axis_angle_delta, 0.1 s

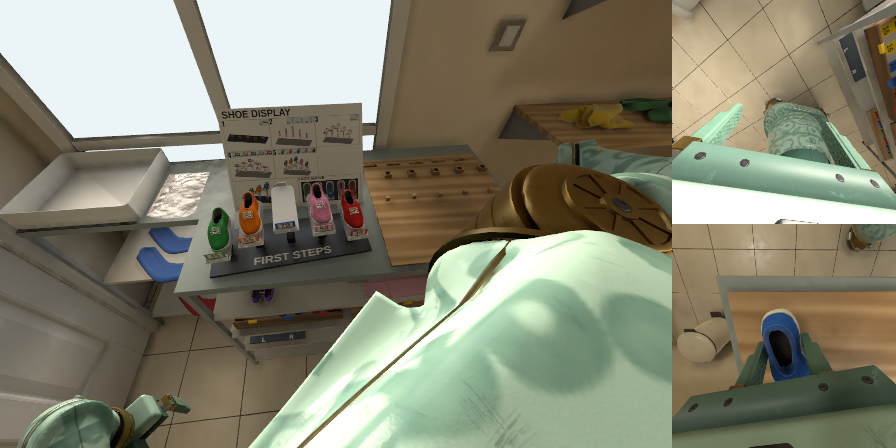R 6 -742 885, 1 -2 -100, 50 86 -1, 46. L 376 166 768, 0 0 -100, 0 -100 0, 110. Base. Head -50 49. Camera 103 -60 1409, 42 -50 -76, -76 -65 0

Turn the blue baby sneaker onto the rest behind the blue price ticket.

right position: 3.7 3.1 1.5; rotation: 0.04 0.01 1.00 12.9; gripper: 3.6
left position: 0.0 0.1 0.0
base: 0.0 0.0 0.0
